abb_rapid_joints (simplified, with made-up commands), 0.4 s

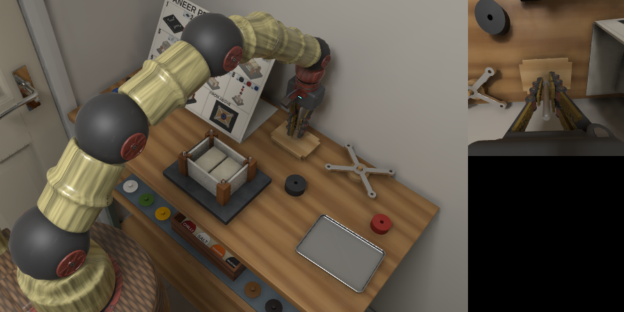R joints 0 46 23 58 0 52 -1, 774 -2 56, -1 0 -100, 0 100 0, 14. Torso joints 289. Base. Camera -51 -472 1081, 47 41 -78, 68 -73 3
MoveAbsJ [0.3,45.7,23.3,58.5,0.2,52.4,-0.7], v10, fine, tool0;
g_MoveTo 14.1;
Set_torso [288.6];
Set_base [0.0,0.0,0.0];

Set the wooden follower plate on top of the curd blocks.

MoveAbsJ [-0.9,33.1,26.3,69.3,0.2,51.2,0.5], v200, fine, tool0;
g_MoveTo 8.0;
